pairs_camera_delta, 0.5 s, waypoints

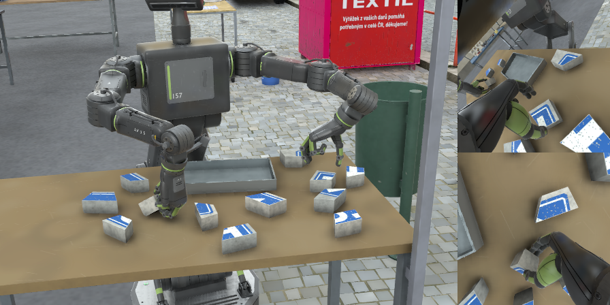R -181 130 1518, -57 36 73, 43 90 -10, 34, tips 16 21 124, 24 70 125, 7 70 125, -10 43 56, -22 42 50. L 274 22 1628, 4 93 37, 92 11 -38, 72, tips 15 -4 124, 24 -90 125, 6 -90 125, -10 -40 66, -21 -39 60. Base. Camera 705, -3 -93 -36

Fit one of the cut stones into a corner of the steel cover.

R: position x=+0 y=+0 z=+0 rotation rx=+0.0 ry=+0.0 rz=+0.0 grip=+12 thumb thumb_x=+0 thumb_y=-7 thumb_z=+0 index index_x=+0 index_y=+8 index_z=+0 middle middle_x=+0 middle_y=+8 middle_z=+0 ring ring_x=+0 ring_y=-1 ring_z=+2 little little_x=+1 little_y=-1 little_z=+1 | L: position x=+0 y=+0 z=+0 grip=+1 thumb thumb_x=+0 thumb_y=+0 thumb_z=+0 index index_x=+0 index_y=+0 index_z=+0 middle middle_x=+1 middle_y=+0 middle_z=+0 ring ring_x=+0 ring_y=+0 ring_z=+0 little little_x=+0 little_y=+0 little_z=+0 | base forward=+0 left=+0 turn_left=+0.0
